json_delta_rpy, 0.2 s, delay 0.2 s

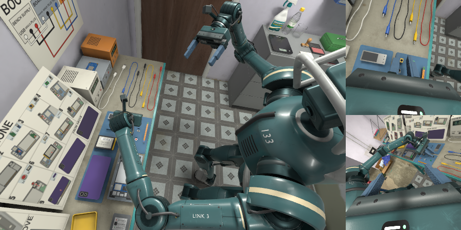R 396 -154 338, 17 86 -48, 82 -39 -41, 110. L 586 23 44, 18 -60 -78, -96 -29 0, 18. Base. Camera 339 368 750, 10 -52 -85, -91 -39 14

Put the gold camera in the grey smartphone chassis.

{"left": {"position": {"x": 0.0, "y": -0.1, "z": -5.2}}}
